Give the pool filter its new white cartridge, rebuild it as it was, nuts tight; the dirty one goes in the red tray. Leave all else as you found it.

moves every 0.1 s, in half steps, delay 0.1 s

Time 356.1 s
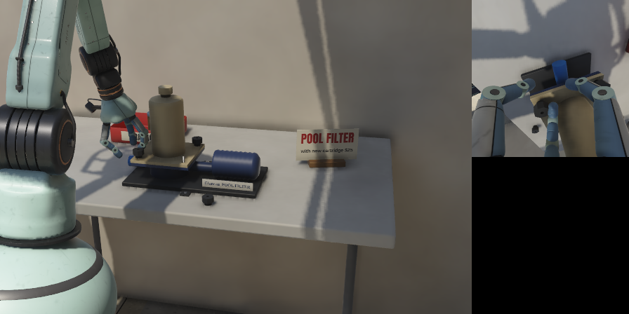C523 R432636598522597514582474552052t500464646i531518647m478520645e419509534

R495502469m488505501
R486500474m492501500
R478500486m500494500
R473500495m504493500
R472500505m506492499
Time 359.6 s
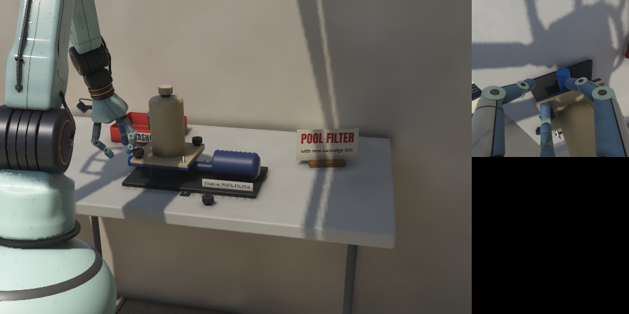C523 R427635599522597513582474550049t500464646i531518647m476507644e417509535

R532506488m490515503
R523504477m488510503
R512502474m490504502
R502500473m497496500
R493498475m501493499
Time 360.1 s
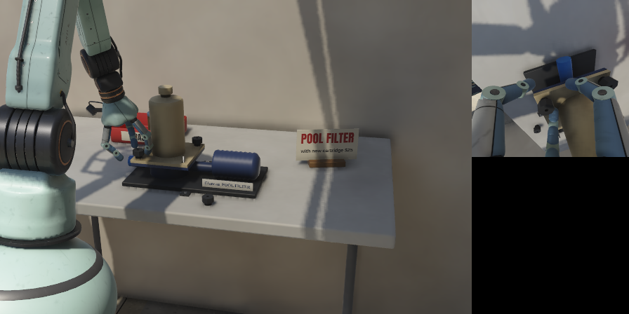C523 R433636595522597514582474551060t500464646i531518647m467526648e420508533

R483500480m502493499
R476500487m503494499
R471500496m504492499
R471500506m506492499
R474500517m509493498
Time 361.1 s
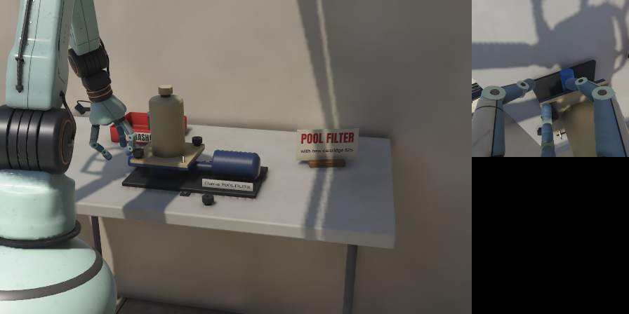C523 R426636597522597513582474551051t500464646i531518647m474507644e417509534

R530504508m498512503
R531504495m491512504
R527504484m487511504
R518504473m485509503
R506502468m487507502
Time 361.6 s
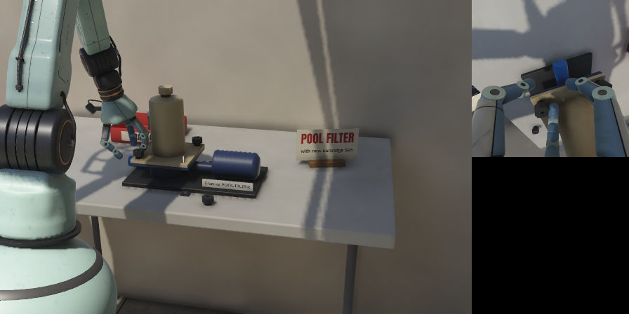C523 R432636597522597514582474552053t500464646i531518647m476521646e419509535

R494500471m489502501
R484500476m493498501
R476500485m497497500
R474500493m500494500
R474500493m501493500
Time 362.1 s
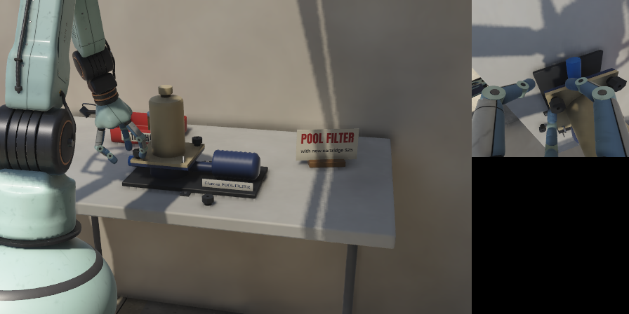C523 R430637591522597514582474551062t500464646i531518647m463525648e419507531

R477500493m504492499
R475494513m506494499
R477488538m505498499
R495492551m504500500
R517500550m502501500
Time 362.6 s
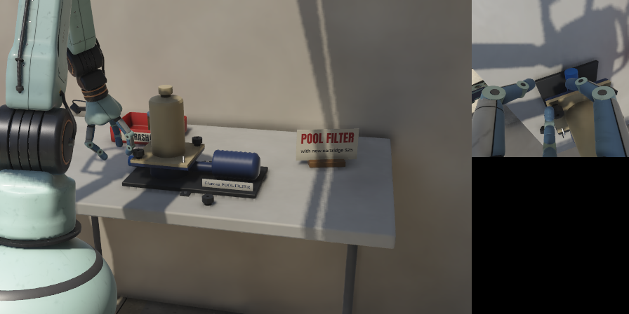C523 R423635596522597514582474551057t500464646i531518647m467517647e416507532

R542508531
R550512509
R539508486
R519502469
R508500464
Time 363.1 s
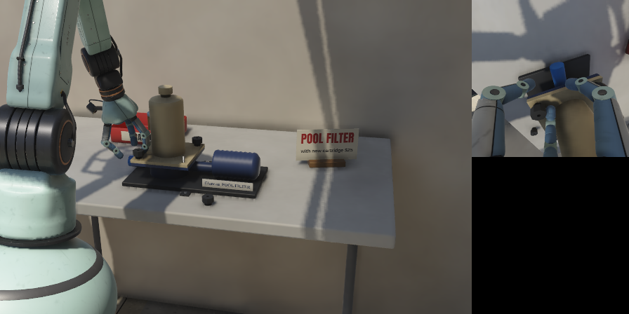C523 R432637599522597514582475552056t500464646i531518647m470519646e419510536

R501500466
R491500471m497497500
R483500474m499495500
R475500483m501493499
R470500492m503491499
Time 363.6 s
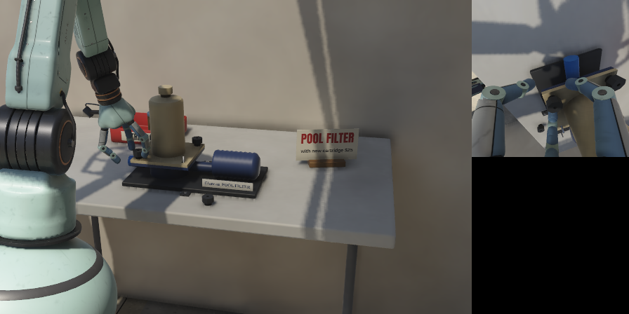C523 R431637591522597514582474552060t500464646i531518647m466525647e419507531

R471500493m504490499
R478500492m507491498
R488500492m505496499
Rm501502500
Rm500504501
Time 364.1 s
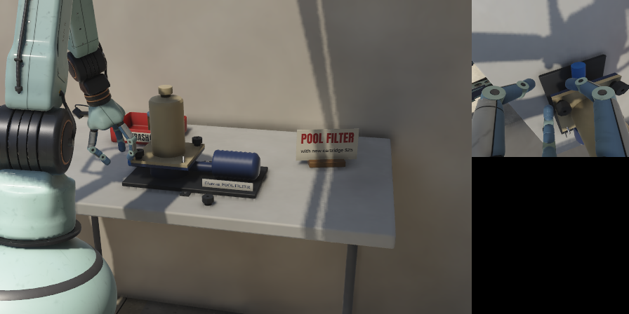C523 R426637590522597514582474551055t500464646i531518647m470514646e417507530

hold
R496498505m499502500
R486492522
R479488540
R495492549
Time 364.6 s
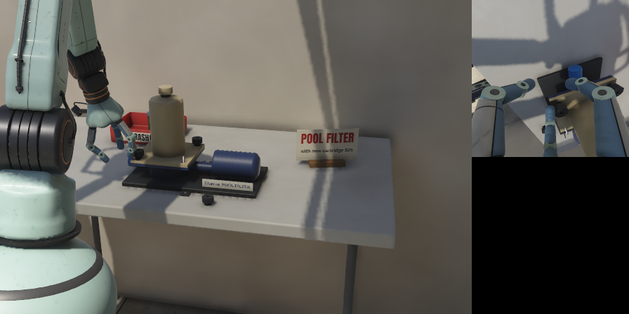C523 R424636593522597514582474551056t500464646i531518647m469518647e417507531

R519500548
R542508531
R550512509
R539508486
R519502469
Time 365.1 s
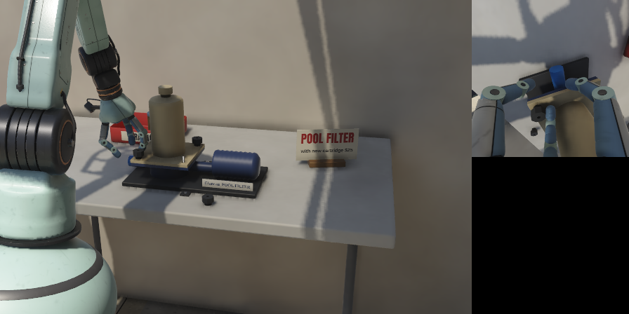C523 R432637600522597513582475551056t500464646i531518647m470518646e419510536

R506500466
R501500466
R491500471
R483500474m499495500
R473500485m501493500
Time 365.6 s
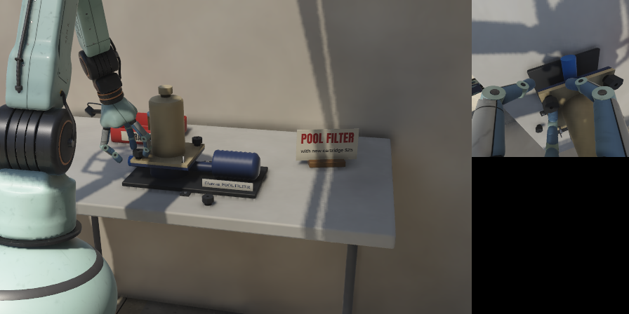C523 R432637593522597514582474552060t500464646i531518647m467524647e419508532

R468500494m502491499
R471500493m504490499
R476498495m507492498
R475492513m505498499
R476488537m501503500
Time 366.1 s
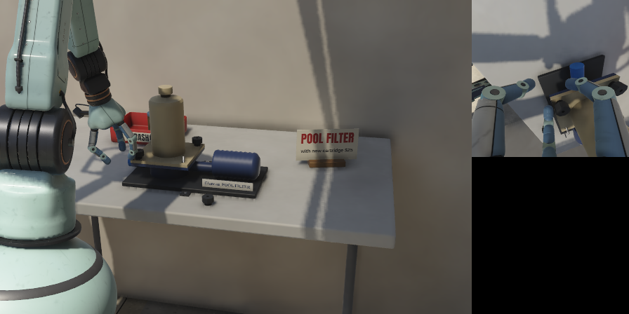C523 R425636591522597514582474551055t500464646i531518647m469514646e417507531

R493492550
R519500548
R542508531
R550512509
R539508486m499501500
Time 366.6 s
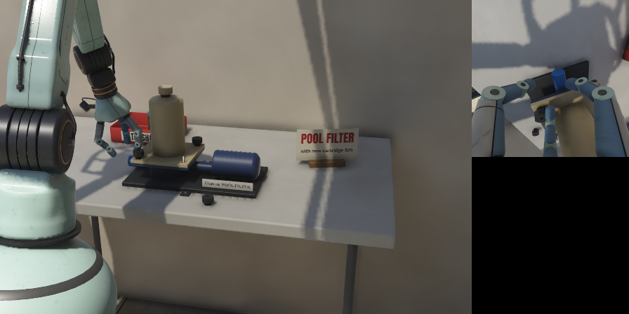C523 R429636601522597513582475551055t500464646i531518647m471517646e418510536

R519502469
R506500466
R501500466
R491500471
R481500476
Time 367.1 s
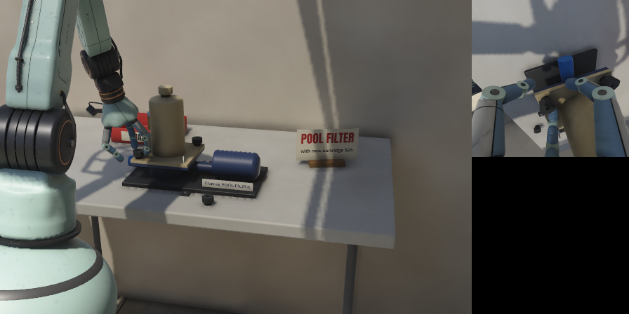C523 R433637595522597514582474552058t500464646i531518647m470524647e420508533

R473500485
R468500491m503491500
R470498492m505490499
R482498490m508490498
R509500487m505496499
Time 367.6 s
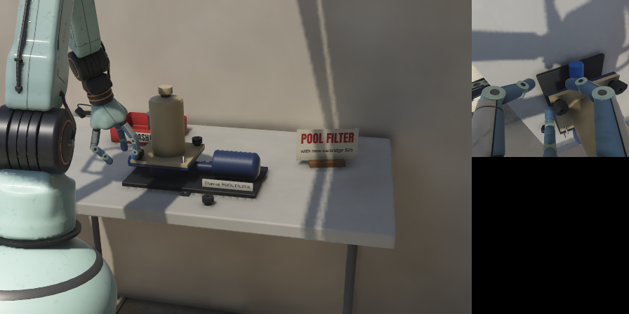C523 R427637590522597514582474551057t500464646i531518647m467517647e418507531

R535500488500498500500m501502500
R537500495497488503500
R523498501496476505500
R516496506495472506500m499502500
R515496508495470506500t500504500i495497499m505498500
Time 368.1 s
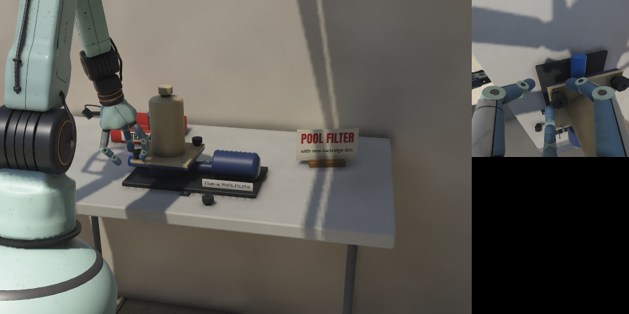C523 R433636589518597514576477561056t500464646i531518647m469517646e420506529

R515496508495470506500m504498500
R515496508495470506500t500504500i495497500m504498500
R515496508493470505500t500504500i496498500m504498500
R515496508495472503500t500504500i496498500m504498500
R509498502497484503500t500504500i496498500m504498500
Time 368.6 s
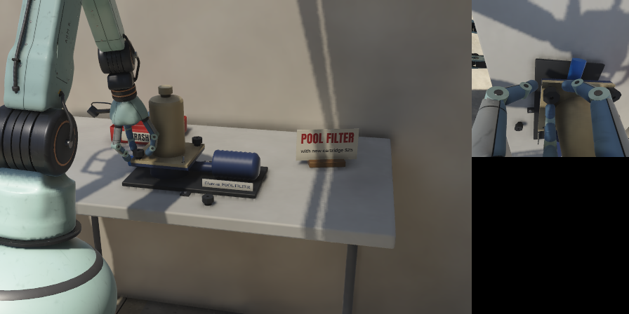C523 R437635591509599512557485581043t500470646i525515646m475515646e423506529

R503500500499494502500t500504500i496498500m504498500
R500500500t500504500i496498500m504498500
Rt500504500i496498500m504498500
Rt500504500i496498500m504498500
Rt500504500i496498500m504498500
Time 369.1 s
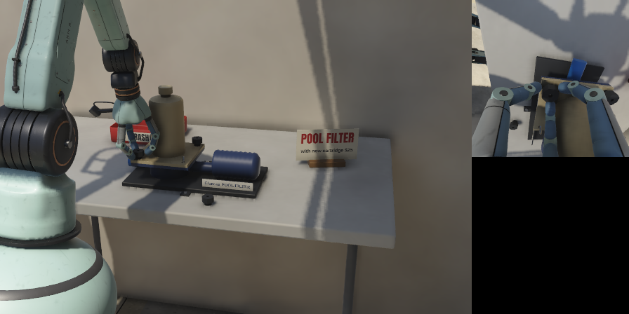C523 R437635591507599512553486584031t500476646i520512646m480512647e423507529

Rt500504500i496497500m504498500
Rt500504500i496497500m504497500
Rt500503498i495496497m506496497
Rt500513494i483490490m518490490
R500502500t500522488i473484480m528484480
Rt500523487i471483478m530483478
R500500500500502500500
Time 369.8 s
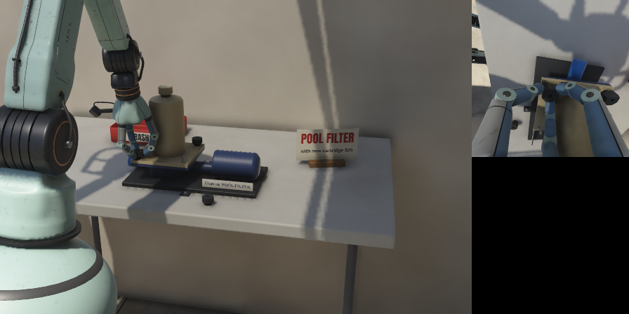C523 R437635591507599512553486584022t500480645i516509646m484509646e423507529

R500500500500516500500t500522488
R499500502500532500500i471484479
R499500502500540500500i470484479
R499500502500540500500
R499500502500540500500
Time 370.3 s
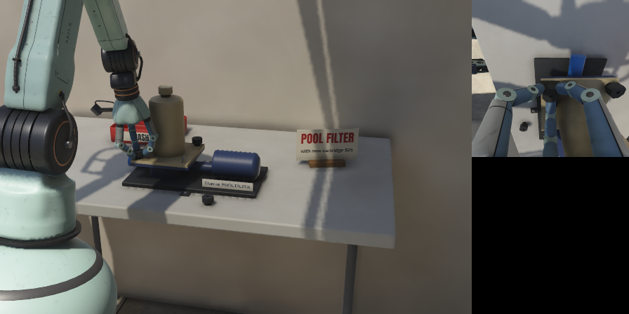C523 R437635591509599510568486572021t500481645i517508646m485510646e423507530

R499500502501538498500
R499500502501538498500i468488479m526480480
R499498502500540500500t500521489i468490479m525478479
R499500502500540500500
R499500502500540500500i467491479m524477479
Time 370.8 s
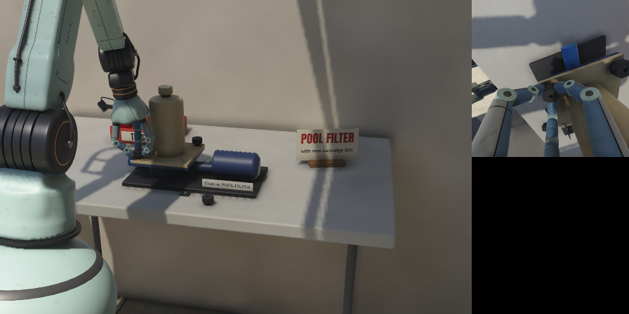C523 R437635591512599506589486543021t500481645i518505645m487512646e423508531

R499498502500540500500
R499500502500538500500i467492479m524476479
R500500500500524500500
R500498500i466494479m524475478
hold
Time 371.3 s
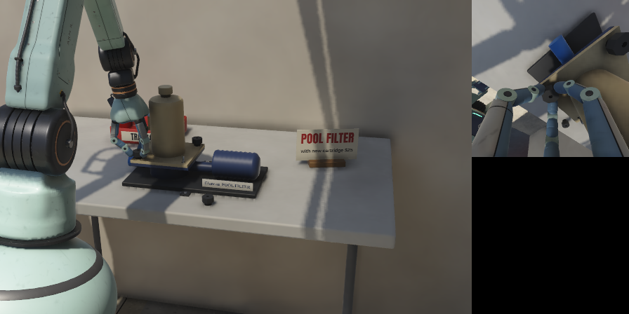C523 R437635591513599502598486512021t500482645i517505645m487513646e423509533

Ri466495479m523474478
hold
Rt501520489i465496479m523473478
hold
hold
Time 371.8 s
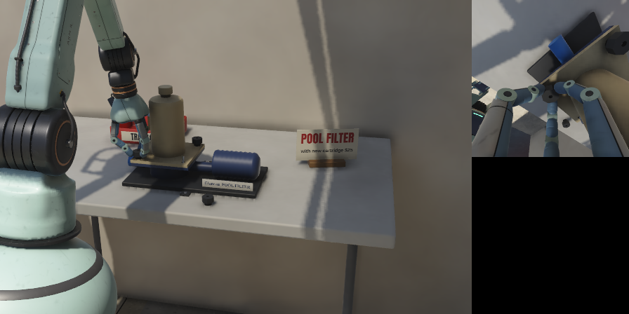C523 R437635591513599502598487512021t500482645i517506645m486512646e423509533

hold
R500496500t500511495i480497491m514487491
Rt500500501i499500500m501500500
R500494500t500498500i502501500m498501500
Rt500496500i503502500m497501500
Rt500494500i505505500m493502500
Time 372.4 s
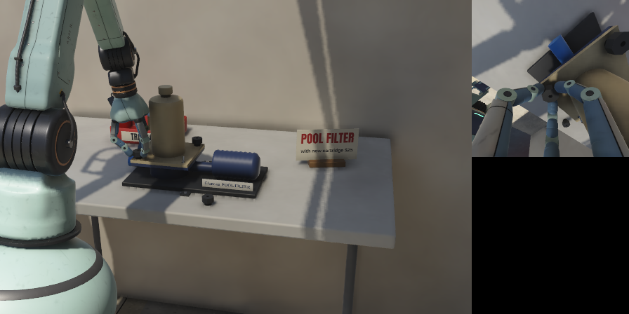C523 R437635591513599502598486512025t500480646i519506646m485514647e422508533

Rt500493501i505507501m492501500
Rt500496501m494500500
hold
Rt500499500
Ri500501500
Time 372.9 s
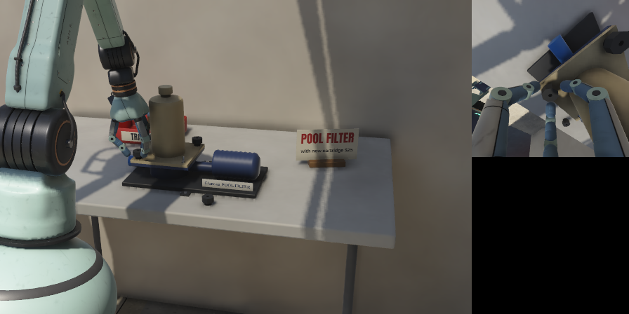C523 R437635591514599502598486512040t500472646i524514647m476514647e422508533

hold
R500502500
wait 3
R500494500
R500486500
R500474500
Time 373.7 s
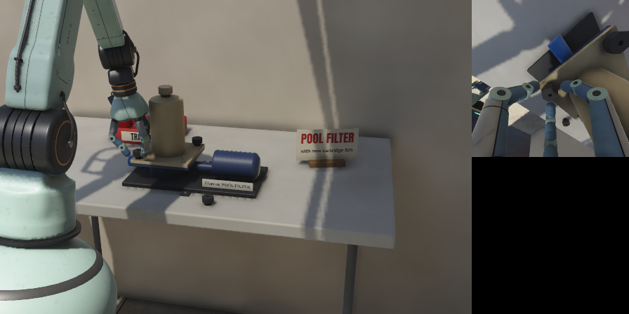C523 R437634591514599502598486512040t500472646i524514647m476514647e422508533

R498464499500498500500
R495456493500488500500
R495456485499476502500
R498474469499470502500
R507498453499466502500
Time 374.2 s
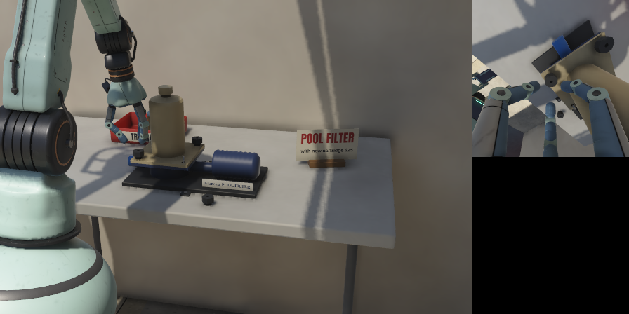C523 R436624589513599503596487524040t500472646i524514647m476514647e421504525

R525516450499466502500
R540524455499466502500
R548526460499466502500
R553526464499464502500
R554526465500464500500
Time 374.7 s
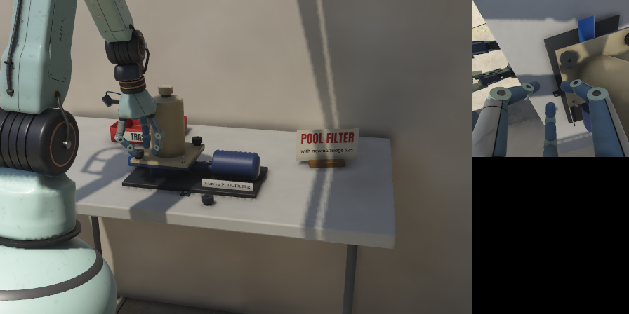C523 R445629576510599506584489553040t500472646i524514647m476514647e422502518

R555526468500464500500
R556526469500464500500
R559526472501466498500
R561526473501466498500
R559526475501464498500
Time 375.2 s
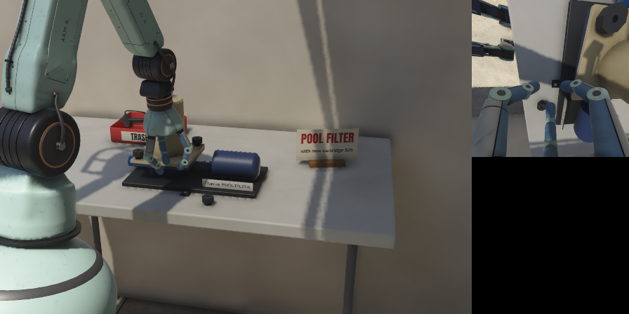C523 R460636568506599510562488577040t500472646i524514647m476514647e428503520

R558524476500464497500
R561526476500464497500
R562526477501464498500
R558524479501466498500
R546518484503472497500
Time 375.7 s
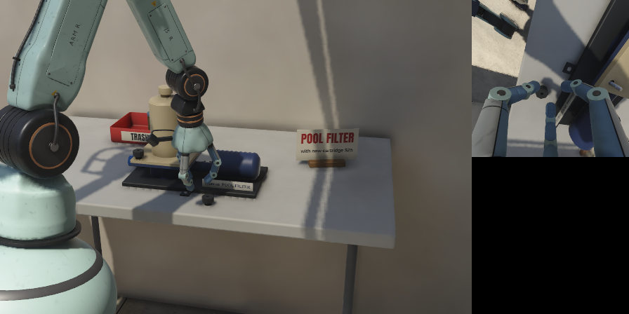C523 R477643562503599512534487593040t500472646i524514647m476514647e438508524

R530514489501480498500
R515508495
hold
hold
hold
